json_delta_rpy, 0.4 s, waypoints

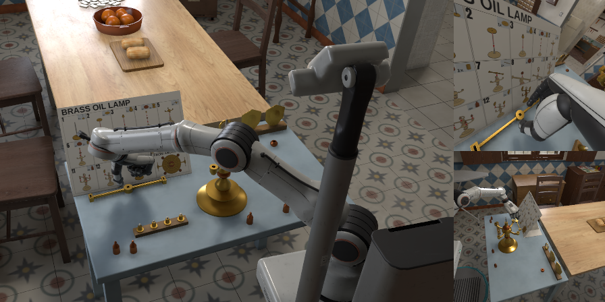R 650 487 825, 13 11 -98, 62 -78 0, 23, tips 21 35 176, 22 98 178, 9 62 105, -14 57 94, -31 55 84. Camera -686 578 1975, 75 -24 -62, -27 -96 5

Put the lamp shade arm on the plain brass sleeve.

{"arm": {"position": {"x": 12.0, "y": -0.5, "z": -54.0}, "rotation": {"roll": -0.5, "pitch": 0.2, "yaw": 0.0}, "thumb": {"thumb_x": 0.1, "thumb_y": -0.2, "thumb_z": 0.0}, "index": {"index_x": 0.0, "index_y": 0.5, "index_z": -0.9}, "middle": {"middle_x": -0.1, "middle_y": -0.1, "middle_z": 0.0}, "ring": {"ring_x": 0.0, "ring_y": -0.2, "ring_z": 0.7}, "little": {"little_x": 0.3, "little_y": 0.0, "little_z": 0.1}}}
